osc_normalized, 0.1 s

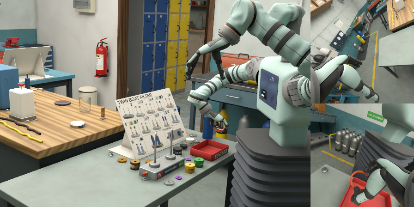R 170 -335 121, -31 -29 -90, -67 74 -1, 33, tips 13 9 92, 12 70 94, 5 38 54. L 428 384 523, 0 0 -100, -100 0 0, 81, tips 13 10 103, 18 -89 104, 3 -90 105. Base. Camera 670 1437 722, -9 -96 -26, -100 8 4

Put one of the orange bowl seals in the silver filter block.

[0.034, 0.053, 0.051, -0.002, 0.002, -0.054, 0.58, 0.000, 0.000, 0.000, 0.000, 0.000, 0.000, 0.000, 0.000, 0.000, 0.000, 0.000, 0.000, 0.000, 0.000, 0.000, -1.00, 0.000, 0.000, 0.000, 0.000, 0.000, 0.000, 0.000, 0.000, 0.000, 0.000, 0.000, 0.000]
